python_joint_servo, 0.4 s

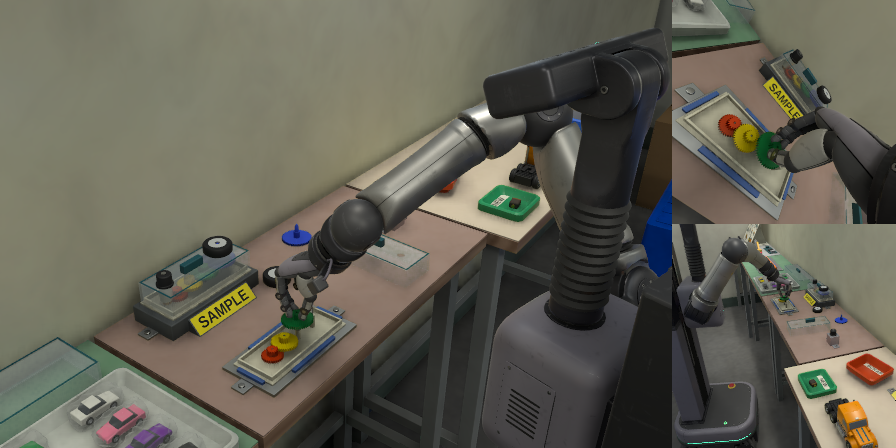R joints 145 6 59 111 -81 -50 87, 423 121 61, 0 0 -100, 98 22 0, 7, tips 13 28 104, 20 47 105, 5 48 105, -8 36 47. Torso joints 547. Base. Camera -283 669 712, 65 -58 -49, -66 -75 1
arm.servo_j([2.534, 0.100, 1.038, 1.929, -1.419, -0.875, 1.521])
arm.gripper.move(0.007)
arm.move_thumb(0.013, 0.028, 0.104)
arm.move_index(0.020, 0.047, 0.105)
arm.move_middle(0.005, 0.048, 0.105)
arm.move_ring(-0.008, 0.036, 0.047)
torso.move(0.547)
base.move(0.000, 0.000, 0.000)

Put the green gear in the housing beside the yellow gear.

arm.servo_j([2.526, 0.085, 1.020, 1.940, -1.446, -0.853, 1.554])
arm.gripper.move(0.000)
arm.move_thumb(0.014, 0.040, 0.099)
arm.move_index(0.018, 0.040, 0.103)
arm.move_middle(0.005, 0.041, 0.102)
